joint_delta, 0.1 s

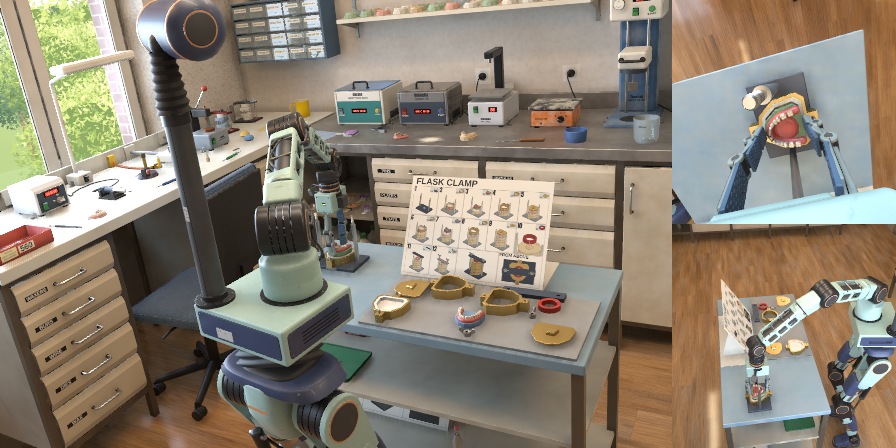R joints -39 65 -14 59 15 58 106, 577 347 70, 0 -1 -100, 99 16 -1, 64. Torso joints 413. Base. Camera -885 -972 893, 69 62 -36, 62 -77 -13

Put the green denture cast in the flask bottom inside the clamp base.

R501511501495501494500491
